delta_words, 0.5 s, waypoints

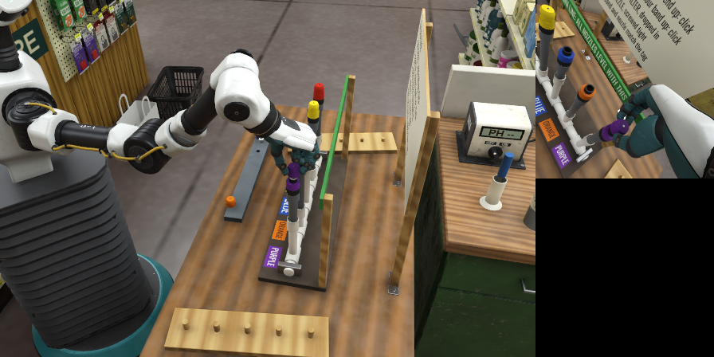R 32 598 723, 0 100 0, 96 -1 29, 19, tips 15 29 125, 24 64 125, 6 62 125, -10 43 56, -22 42 51. Base. Camera 906, -2 65 76, 100 3 0

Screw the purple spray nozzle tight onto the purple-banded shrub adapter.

R left 2 down 7 near 2 close 15t501513497i500495499m500493497r500500500l500500500 B500500500
